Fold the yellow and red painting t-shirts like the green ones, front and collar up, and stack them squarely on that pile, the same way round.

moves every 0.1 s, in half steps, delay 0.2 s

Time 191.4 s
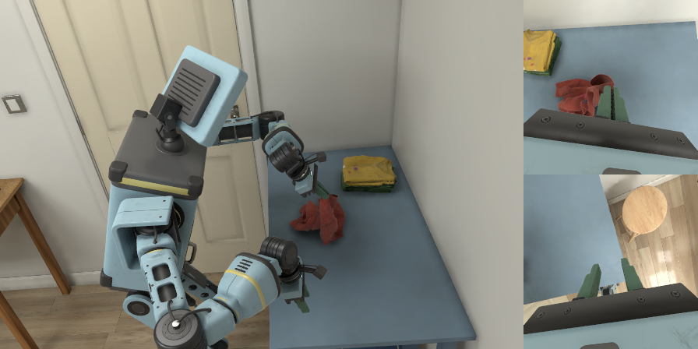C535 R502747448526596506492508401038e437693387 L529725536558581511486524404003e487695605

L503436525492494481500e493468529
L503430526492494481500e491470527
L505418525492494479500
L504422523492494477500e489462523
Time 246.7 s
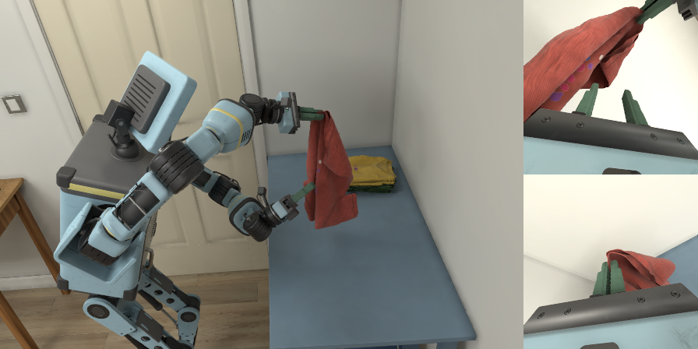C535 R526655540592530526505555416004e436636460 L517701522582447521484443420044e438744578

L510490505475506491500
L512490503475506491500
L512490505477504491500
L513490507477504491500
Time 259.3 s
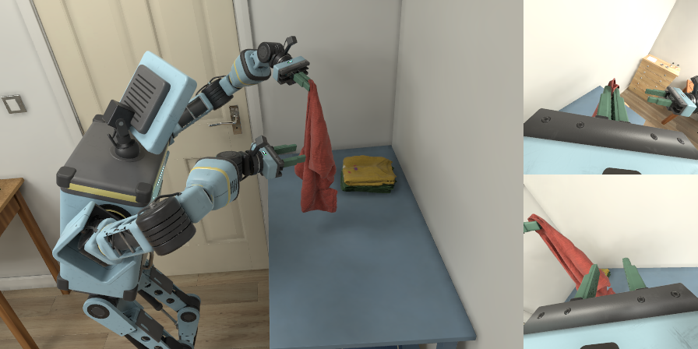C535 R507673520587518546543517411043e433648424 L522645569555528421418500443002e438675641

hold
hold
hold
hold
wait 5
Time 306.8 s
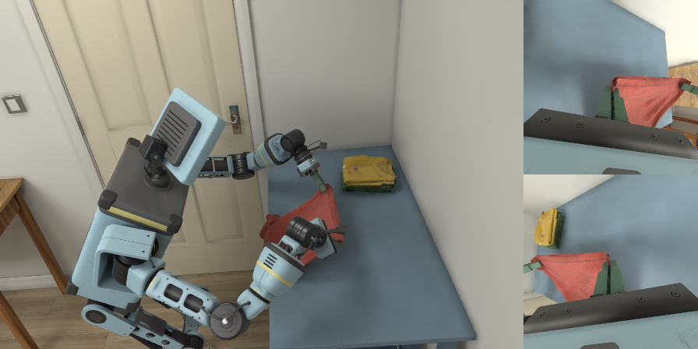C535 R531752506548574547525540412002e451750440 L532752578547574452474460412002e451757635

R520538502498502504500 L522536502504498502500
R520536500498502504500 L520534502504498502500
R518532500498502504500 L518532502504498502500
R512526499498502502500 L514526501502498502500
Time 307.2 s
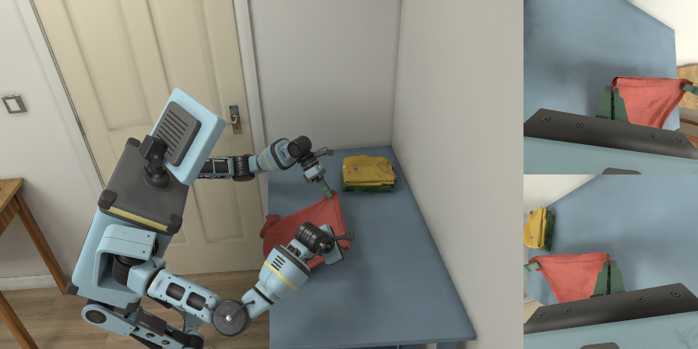C535 R536761506546576546523539411003e452751444 L537760578546576454476461411002e452758632

R508518501 L508518501502498502500
R504508500e502494498 L504510502
R502502500e502492498
L500500500
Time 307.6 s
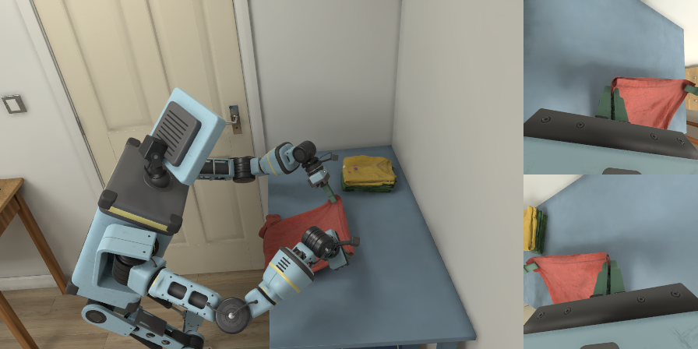C535 R539767506545577544522538410003e453752446 L540766578545578456478462410002e452758630

hold
hold
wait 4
B504500500
B514501500
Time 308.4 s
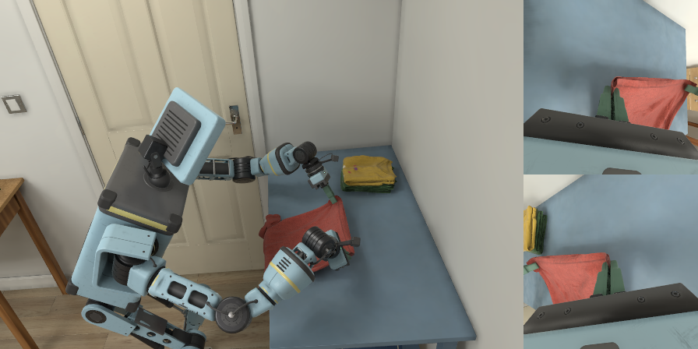C535 R540767507545577544522538410003e453752446 L540767578545578456478462410002e452758630

B529501500
R506506501498500502500 B542502500
B552503500
B556503501
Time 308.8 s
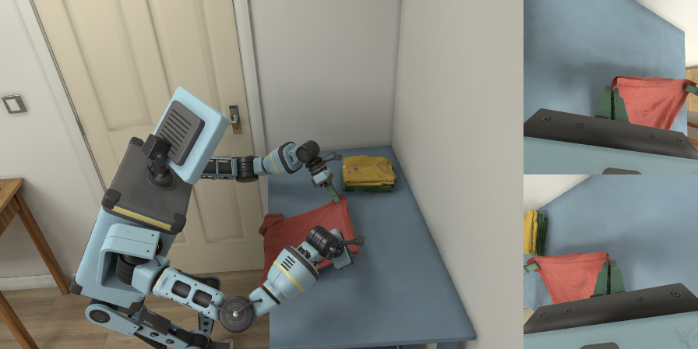C535 R545766507546577544522538410003e459752446 L545766578545578456478462410002e458758631

B555502501
B549502500
B539502500
B526501500
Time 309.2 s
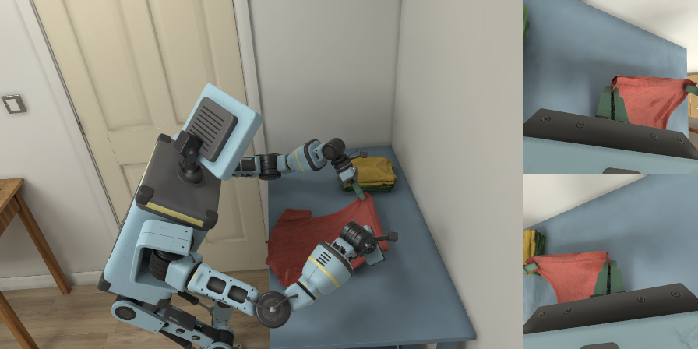C535 R570767508545578544522538410003e483751447 L570767580545578456478462410002e482758632

B511500500
hold
hold
hold
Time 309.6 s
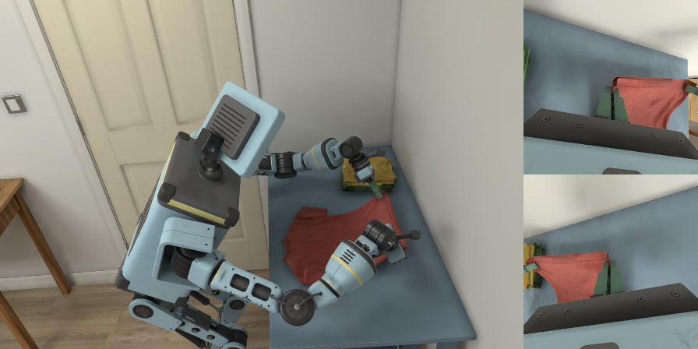C535 R583767509545578544522538410003e496751448 L583767580544578456478462410002e495758632

hold
hold
hold
hold
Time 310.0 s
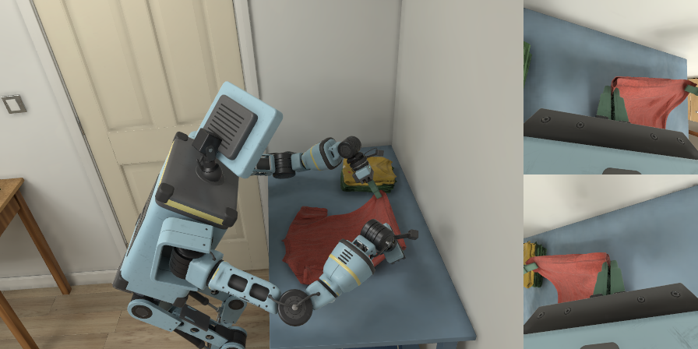C535 R582767509545578544522538410003e495751448 L582767580545578456478462410002e494758632

hold
R502506498 L502506498
R504512498 L504512498
R504520496498502502500 L506518497502498502500
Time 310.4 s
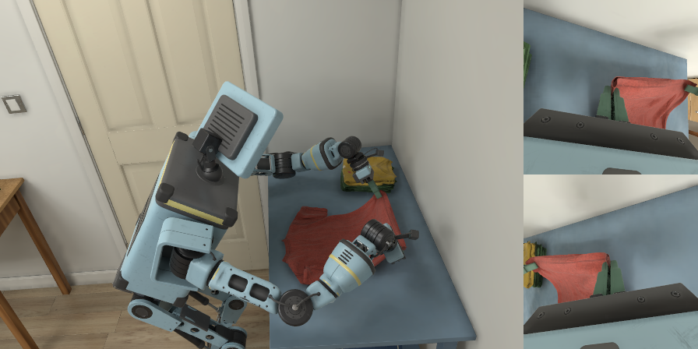C535 R582767509545578544522538410003e495751448 L582767580545578456478462410002e494758632

R507524495 L506524497
R509526495498502502500 L509526495502498500500
R509528495498502502500 L509530495504498500500
R507530495496502502500 L509530495504498502500
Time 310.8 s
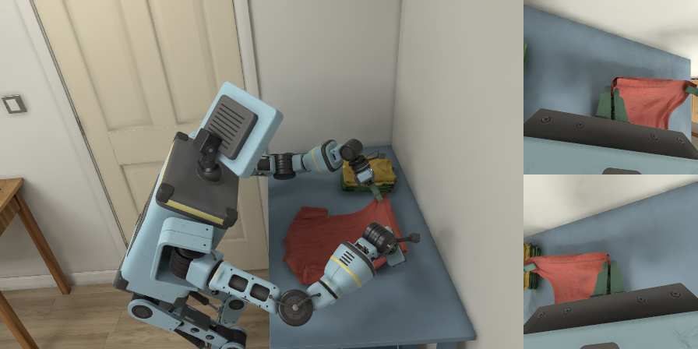C535 R583771508545579543521537410003e495753448 L583770580544579457479463410002e494759631

R507532495496502502500 L509530495504498502500
R509530493496504502500 L507528495
R509528493496504502500 L507528495504498500500
R507528495496502502500 L506526497506498501500
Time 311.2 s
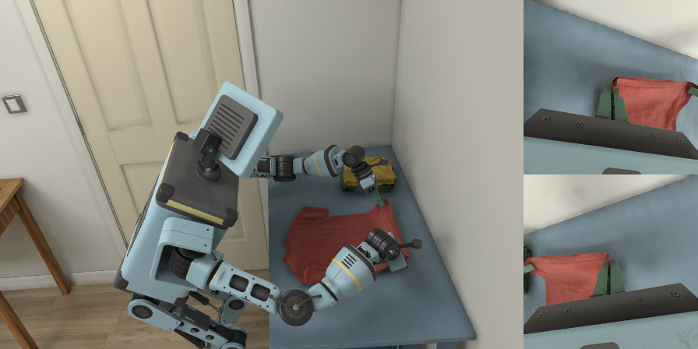C535 R585777507544580540519535409003e495754450 L585777578544580460481465408002e494760628

R504526496496502502500 L506524497506498503500
R504520496496502502500 L504520496
R504514496 L504514498502498500500
R502508498498502500500
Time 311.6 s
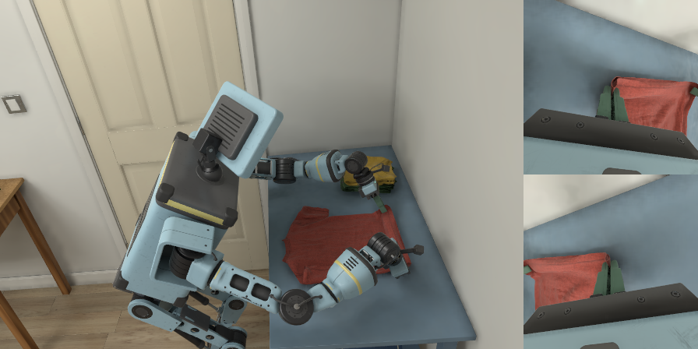C535 R586783506544582537517533407003e495756451 L587783577543582463482468407002e495761626

L500502500
hold
hold
L500500500502500500510
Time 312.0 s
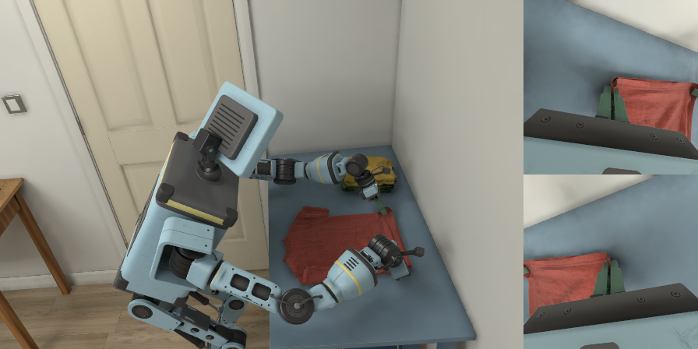C535 R587786505544582536516532407003e495756452 L587785577544582464483468407002e495762625

L500500502506498501505
L500500500510494501504
L500500500516492502500
L500500500522490504519
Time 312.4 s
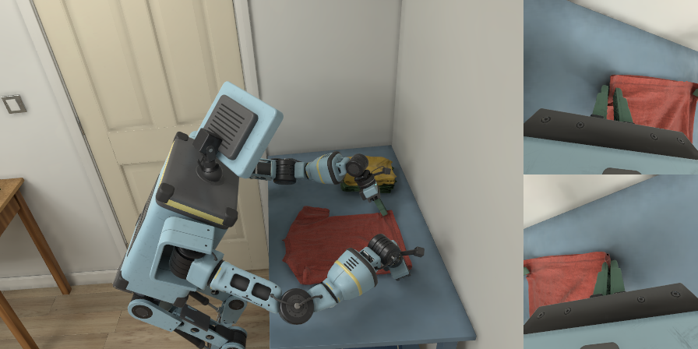C535 R587786505544582535516532406002e495756452 L587785577544583466483470406005e495761625

L500502500526488505500
L500502498526486503525
L500504500526486501500
L500502502524488501500
